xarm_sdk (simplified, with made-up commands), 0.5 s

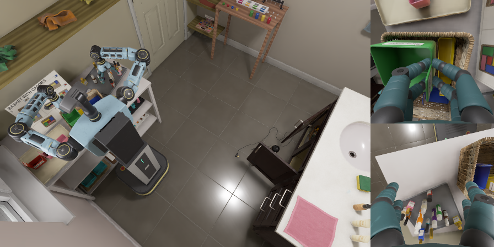R 372 -327 1032, -6 1 -100, 20 98 0, 112, tips 19 -66 131, 19 66 131, -19 66 131, -19 -66 131. L 454 48 969, -14 2 -99, 97 -19 -14, 0, tips 19 5 130, 19 -7 131, -19 -7 131, -19 6 131. Base. Camera -699 122 2210, 28 -34 -90, -81 -59 -3
right.set_servo_cartesian([371.7, -326.6, 1032.4, 179.9, -3.6, 168.6])
right.set_gripper_position(850)
right.move_thumb(18.6, -65.9, 131.1)
right.move_index(18.6, 65.7, 131.2)
right.move_middle(-18.6, 65.7, 131.2)
right.move_ring(-18.6, -65.8, 131.2)
left.set_servo_cartesian([453.6, 48.2, 968.7, -171.8, 0.6, 79.2])
left.set_gripper_position(0)
left.move_thumb(18.8, 5.2, 130.0)
left.move_index(18.6, -6.9, 131.2)
left.move_middle(-18.6, -6.7, 130.9)
left.move_ring(-18.6, 5.6, 130.6)
base.move(0.0, 0.0, 0.0)

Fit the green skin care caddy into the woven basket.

right.set_servo_cartesian([371.6, -326.4, 1032.5, 179.9, -3.6, 168.6])
right.move_thumb(18.6, -65.8, 131.2)
right.move_ring(-18.6, -65.7, 131.2)
left.set_servo_cartesian([453.5, 48.3, 869.1, -171.8, 0.7, 79.2])
left.move_thumb(18.8, -18.3, 114.6)
left.move_index(18.6, 31.5, 100.6)
left.move_middle(-18.6, 30.1, 101.8)
left.move_ring(-18.6, -29.9, 101.8)
